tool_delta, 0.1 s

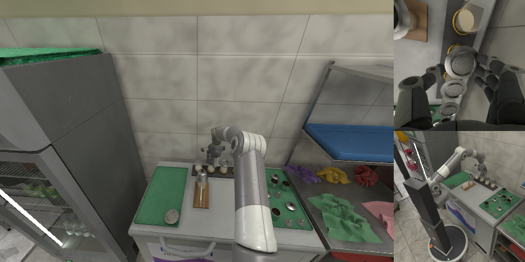R 122 769 800, -4 98 18, -10 -19 98, 68, tips 0 -44 176, 30 46 179, 0 48 178, -30 51 178. Base. Camera 901, 0 54 84, 100 0 0

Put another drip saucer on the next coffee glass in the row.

R520498456502500499509t500495500i500505500m500505500r500505500 B500500500
